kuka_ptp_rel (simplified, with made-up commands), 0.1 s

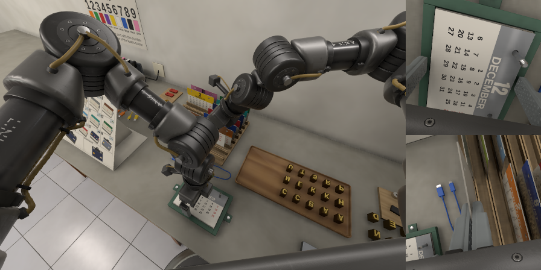R joints 104 30 -100 123 -56 -16 -50, 519 -66 181, 38 43 -82, 77 -64 2, 1. L joints 104 -12 -118 119 -56 -2 91, 330 -13 36, 0 0 -100, 81 -59 0, 110. Torso joints 742. Base. Head -6 50. Camera 127 -8 584, 64 -7 -76, -11 -99 0

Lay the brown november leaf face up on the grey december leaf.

R: PTP_REL {A1 0.37, A2 0.93, A3 1.21, A4 -1.52, A5 0.41, A6 3.48, A7 -0.53}
R: GRIP(0.0)
L: PTP_REL {A1 1.93, A2 0.90, A3 1.38, A4 1.07, A5 -0.19, A6 0.79, A7 0.43}
